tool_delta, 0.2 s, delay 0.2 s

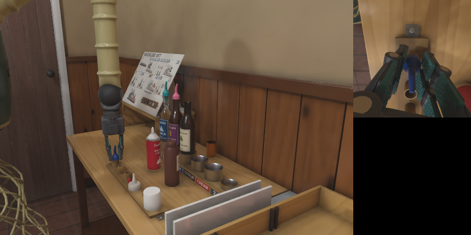R -240 420 1027, 0 100 0, 96 0 27, 25. Camera 481, 0 26 96, 100 1 0

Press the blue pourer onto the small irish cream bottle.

R499500496500500500475
